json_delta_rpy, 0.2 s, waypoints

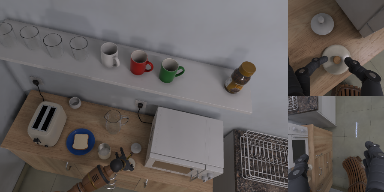R 419 -370 513, 41 1 -91, -62 -73 -29, 126, tips 0 -75 145, 23 74 147, 0 74 147, -23 74 147. L 556 293 60, 46 5 -88, 12 -99 0, 38, tips 0 29 145, 23 -103 129, 0 -27 146, -23 -103 129. Camera 285 31 1574, 37 36 -86, 82 -56 12

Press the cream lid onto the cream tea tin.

{"right": {"position": {"x": 0.0, "y": 0.0, "z": -0.1}}, "left": {"position": {"x": 0.1, "y": -1.2, "z": -14.1}, "rotation": {"roll": 0.0, "pitch": -0.1, "yaw": 0.0}, "grip": 0.23, "thumb": {"thumb_x": 0.0, "thumb_y": -4.9, "thumb_z": 0.0}, "index": {"index_x": 0.0, "index_y": 0.6, "index_z": 0.5}, "middle": {"middle_x": 0.0, "middle_y": 4.9, "middle_z": 0.0}, "ring": {"ring_x": 0.0, "ring_y": 0.6, "ring_z": 0.4}}}
